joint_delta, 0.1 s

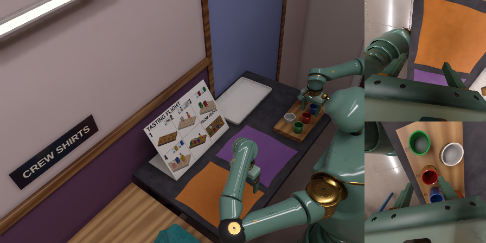R joints 109 77 -95 133 -123 110 -65, 369 -316 106, 1 0 -100, 100 -8 1, 61. L joints 100 65 -73 133 147 -128 24, 367 259 159, -1 0 -100, 100 -3 -1, 87. Torso joints 267. Base. Camera -55 907 1276, 54 -48 -69, -75 -65 -12

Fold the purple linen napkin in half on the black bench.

R471466531516501501754497 L496469490510483514528498 B500500500
